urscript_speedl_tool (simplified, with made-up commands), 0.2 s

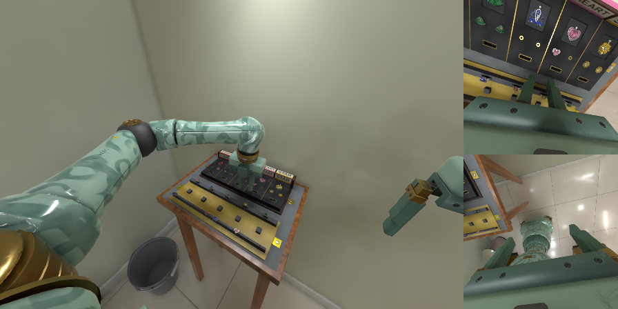R 294 221 104, 0 100 0, 84 0 -54, 110. L 49 397 398, 0 100 1, 91 0 -42, 26. Base. Head 32 34. Camera 435, 0 55 83, 100 0 0

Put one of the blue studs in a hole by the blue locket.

right: speedl(in_tool([0.000, 0.000, 0.000, 0.00, 0.00, 0.00]), a=5)
right: rq_move(0)
left: speedl(in_tool([-0.204, -0.066, 0.001, -0.02, 0.00, 0.18]), a=5)
left: rq_move(196)
set_base([0.000, 0.000, 0.00])
set_head([0.00, 0.00])
